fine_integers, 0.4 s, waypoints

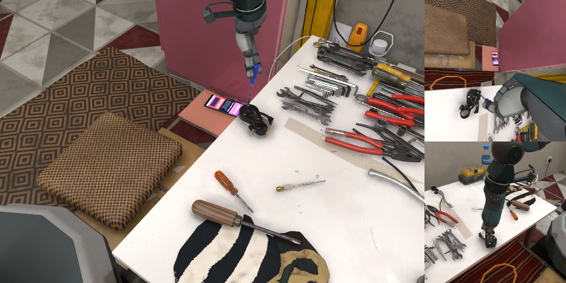R 676 -250 544, -23 -50 -83, 68 53 -50, 0, tips 28 42 123, 18 60 107, 4 48 120. Camera 80 -556 1086, 53 37 -76, 58 -82 0
67609,-24950,54426,-12315,-27437,9030,0,2806,4188,12337,1823,5956,10731,415,4779,12022

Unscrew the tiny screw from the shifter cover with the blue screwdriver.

67955,-24048,54242,-7718,-29573,10350,0,2064,4488,12274,1792,5921,10690,440,4650,11964
